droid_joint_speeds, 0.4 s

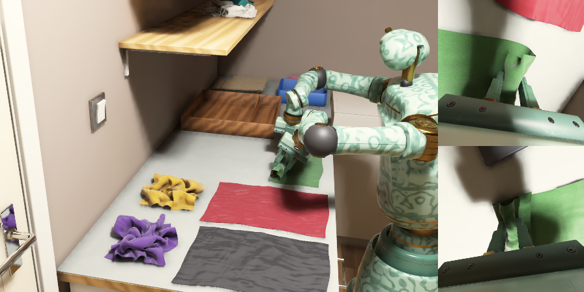R joints 107 26 -93 108 117 -106 28, 505 -73 32, 13 -1 -99, -99 5 -13, 21. L joints 111 28 -102 122 90 -98 35, 512 76 27, 47 -2 -88, 88 -4 48, 29. Torso joints 193. Base. Camera 466 1579 740, 16 -91 -39, -98 -19 3

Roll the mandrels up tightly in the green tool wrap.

[0.00, 0.00, 0.00, 0.00, 0.00, 0.00, 0.00, 0.84, 0.03, 0.00, 0.07, -0.16, 0.34, 0.05, -0.24, 0.71, 0.000, 0.000, 0.000, 0.000]
